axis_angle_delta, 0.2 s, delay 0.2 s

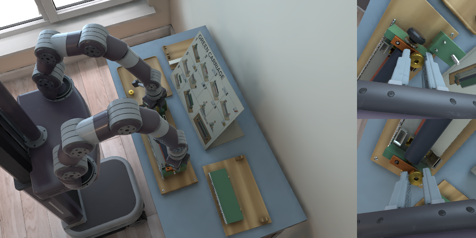R 415 -236 109, 0 0 -100, 70 71 0, 24. L 415 36 108, -1 1 -100, 88 47 -1, 24. Base. Camera 266 -747 1474, 14 45 -88, 94 -34 -2

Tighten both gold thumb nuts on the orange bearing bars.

right position: -0.2 0.0 0.0; rotation: 0.00 0.00 -1.00 55.2; gripper: 0.0
left position: 0.0 0.0 0.0; rotation: -0.01 0.01 -1.00 55.2; gripper: 0.0
base: 0.0 0.0 0.0
